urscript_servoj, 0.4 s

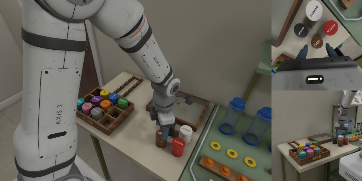R joints 12 16 132 0 32 30, 428 -75 92, 0 0 -100, -67 -74 0, 62. Torso joints 524. Base. Camera 53 -271 627, 60 50 -63, 61 -79 -5
servoj([0.2012, 0.2816, 2.2981, 0.0067, 0.5666, 0.5286])
rq_move(111)
set_torso([0.524])
set_base([0.000, 0.000, 0.0000])

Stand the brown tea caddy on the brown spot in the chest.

servoj([0.2087, 0.2943, 2.2983, -0.0034, 0.5522, 0.5294])
set_base([0.000, 0.000, -0.0003])
